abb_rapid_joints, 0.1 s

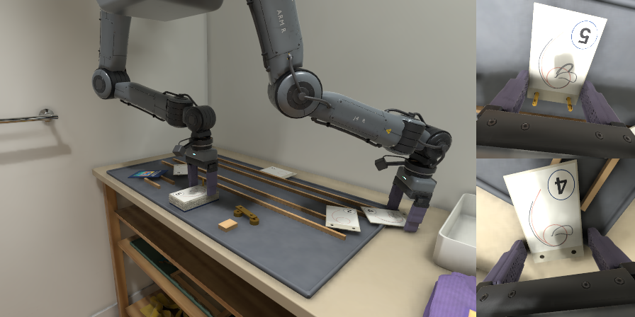R joints 13 3 39 65 -3 -81 13, 416 -461 21, 0 13 -99, 75 65 9, 94. L joints -7 22 -70 104 -6 -81 77, 118 9 45, 0 -1 -100, 1 100 -1, 79. Torso joints 622. Base. Camera -378 -634 372, 68 68 -28, 71 -71 1
T_ROB_R: MoveAbsJ [12.6,3.0,38.9,64.9,-2.9,-81.0,13.3], vmax, fine, tool0;
T_ROB_R: g_MoveTo 94.0;
T_ROB_L: MoveAbsJ [-6.6,22.2,-70.3,104.1,-6.0,-80.7,76.9], vmax, fine, tool0;
T_ROB_L: g_MoveTo 79.1;
Set_torso [622.3];
Set_base [0.0,0.0,0.0];

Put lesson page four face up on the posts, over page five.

T_ROB_R: MoveAbsJ [12.4,3.0,39.0,64.9,-2.9,-80.9,13.3], vmax, fine, tool0;
T_ROB_R: g_MoveTo 71.0;
T_ROB_L: g_MoveTo 94.0;
